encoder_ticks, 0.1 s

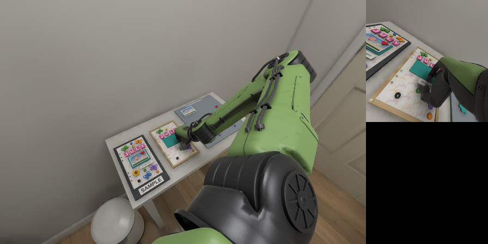R joints -53 95 126 -44 112, 362 -375 12, 4 6 -100, 95 -32 2, 4, tips 18 33 107, 19 58 108, 7 45 63, -10 43 55. Torso joints 680. Base. Head -51 48. Camera 99 -62 625, 42 -52 -75, -78 -63 0
1442,3132,3478,1546,3326,4,18,33,107,19,58,108,7,45,63,-10,43,55,680,0,0,2048,1466,2596

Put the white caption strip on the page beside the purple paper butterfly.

1444,3118,3457,1591,3316,0,18,41,103,20,50,104,7,45,63,-10,42,56,679,0,0,2048,1467,2596
